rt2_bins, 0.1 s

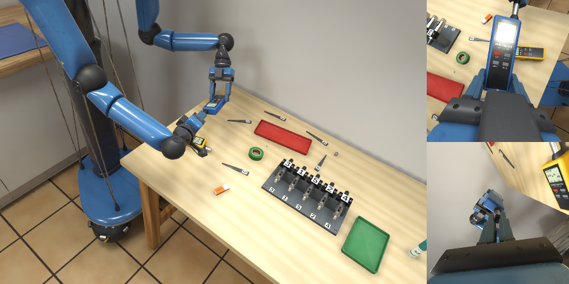R 487 54 194, -25 95 -21, -38 -29 -88, 12. L 455 224 167, 37 -52 -77, -92 -29 -25, 55. Base. Camera 916 -581 855, -34 61 -71, 80 59 11

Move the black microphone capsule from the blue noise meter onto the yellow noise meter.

0 128 129 128 127 130 127 181 128 128 128 128 128 128 134 128 128 128
